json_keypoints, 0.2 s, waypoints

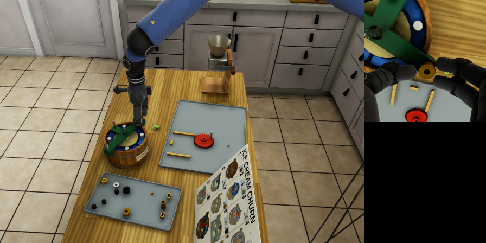R 919 -251 118, 0 0 -100, 21 -98 0, 26, tips 0 -25 159, 15 24 161, -15 24 160. Base. Camera 581 627 947, 14 -73 -67, -98 -20 1
{"arm": {"points": [919.4, -251.0, 238.2, 914.3, -228.4, 118.2, 924.0, -273.7, 118.2], "thumb": [0.0, -24.8, 158.9], "index": [15.2, 24.4, 160.6], "middle": [-15.2, 23.6, 160.0]}, "base": [0.0, 0.0, 0.000]}

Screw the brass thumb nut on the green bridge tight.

{"arm": {"points": [919.4, -252.5, 237.4, 907.6, -232.2, 117.5, 930.6, -272.7, 117.4], "thumb": [0.0, -24.7, 158.9], "index": [15.2, 24.4, 160.5], "middle": [-15.2, 24.0, 160.1]}, "base": [0.0, 0.1, 0.001]}
